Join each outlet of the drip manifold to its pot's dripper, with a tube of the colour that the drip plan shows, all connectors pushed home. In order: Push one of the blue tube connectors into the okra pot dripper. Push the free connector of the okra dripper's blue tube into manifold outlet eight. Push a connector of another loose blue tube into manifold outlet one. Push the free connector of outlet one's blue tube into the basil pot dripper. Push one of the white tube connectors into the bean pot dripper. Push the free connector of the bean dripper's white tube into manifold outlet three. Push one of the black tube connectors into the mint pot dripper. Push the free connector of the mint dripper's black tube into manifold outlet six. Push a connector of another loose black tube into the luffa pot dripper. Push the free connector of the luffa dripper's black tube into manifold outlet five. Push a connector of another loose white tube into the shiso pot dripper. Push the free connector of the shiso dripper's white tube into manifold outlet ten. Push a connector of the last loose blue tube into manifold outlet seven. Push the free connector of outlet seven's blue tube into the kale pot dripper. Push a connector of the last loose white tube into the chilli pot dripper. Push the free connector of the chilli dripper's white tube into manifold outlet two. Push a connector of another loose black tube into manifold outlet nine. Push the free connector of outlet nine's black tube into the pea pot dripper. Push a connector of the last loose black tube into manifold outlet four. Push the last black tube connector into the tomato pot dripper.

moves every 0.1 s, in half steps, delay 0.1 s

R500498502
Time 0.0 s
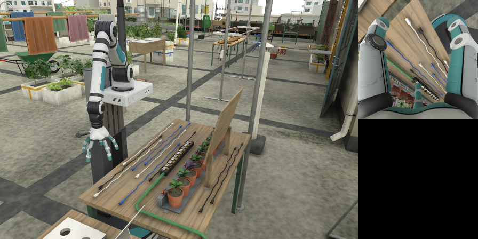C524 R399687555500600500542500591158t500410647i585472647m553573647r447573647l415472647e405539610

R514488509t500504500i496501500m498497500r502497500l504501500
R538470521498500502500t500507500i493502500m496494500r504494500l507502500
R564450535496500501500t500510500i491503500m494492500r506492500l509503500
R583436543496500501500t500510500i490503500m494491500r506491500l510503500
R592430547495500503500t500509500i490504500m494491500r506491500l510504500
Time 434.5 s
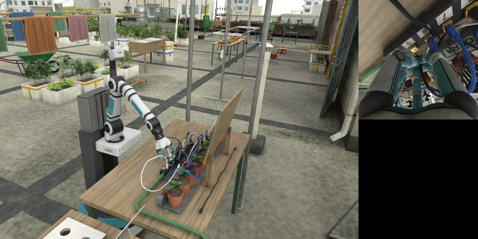C524 R491730606542588477579452462007t500493639i510498644m510509643r488509643l490497644e398630683

R500518500
R500518500
R502522500
R502524498
hold
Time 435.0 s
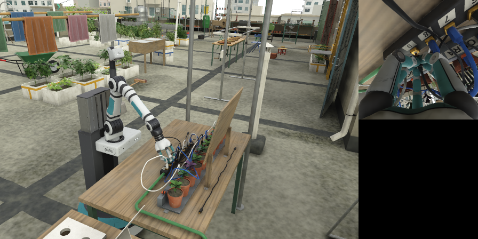C524 R491731606543587477579451462007t500494638i510498644m510510643r488509643l490498644e399631683

hold
R500506500
R500492500
R500480500
R498476500
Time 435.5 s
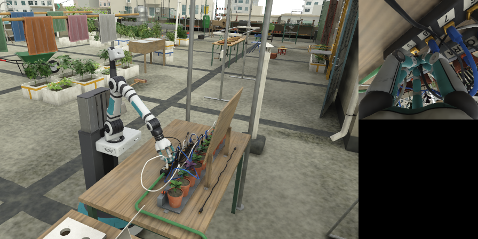C524 R491730606542588478579452462007t500493639i510498644m510509643r488509643l490497644e398631683

R498484502
hold
R500498500
hold
hold
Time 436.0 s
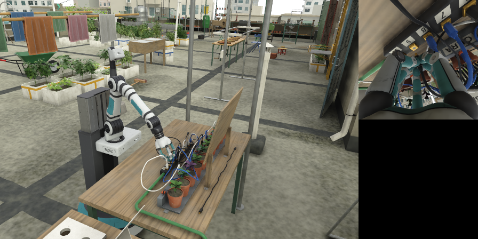C524 R491728606542588477579453462007t500494639i510498644m510509643r488509643l490497644e397630684

R497504503
R494508507
R494512507
R497514503
R498516502
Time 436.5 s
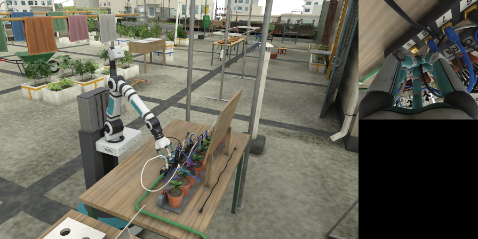C524 R490730607542588477579452462007t500494639i510498644m510509643r488509643l490497644e397630684

R500518500
R500520500
R500520502
R500518502
hold
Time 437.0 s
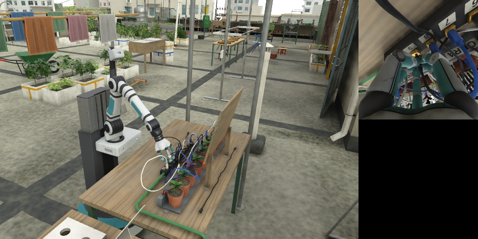C524 R490732607542588477579452462007t500494639i510498644m510510643r488509643l490497644e398630683

hold
hold
R502518500
R504524499
R505530497
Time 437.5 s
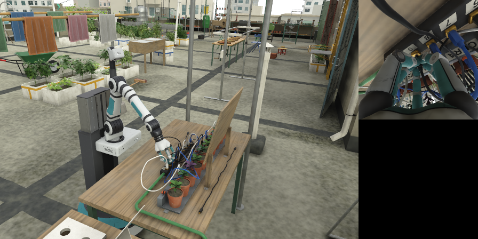C524 R490733607543588477579452462007t500494638i510498644m510510643r488509643l490497644e398631683

R507536497
R507540497
R509542496
hold
hold
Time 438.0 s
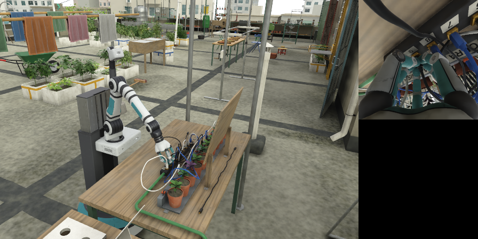C524 R490734607543587477579451462007t500494638i510498644m510510643r488509643l490498644e400631682

hold
hold
R507528497
R505518497t500520483i458512451m474467458r527469459l543512451
R502512498t500512491i467509468m479474473r522476473l534510468
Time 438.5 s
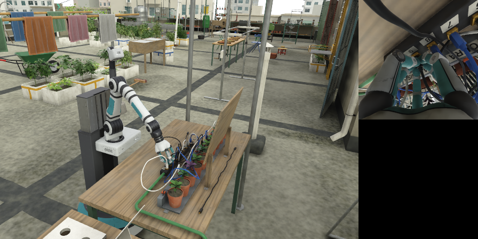C524 R490734607543588477579452462007t500494638i510498644m510510643r488509643l490498644e400631682

R502510498t500495503i492501492m492493494r508494494l509502492
R500506500t500482507i513495501m504510503r497510503l488496501
R498502502t500479508i516494502m506513504r495513504l484495502
R493492503t500480507i518494503m506514504r495514504l483495502
R489474506t500492503i510497503m507511504r497510503l490497503
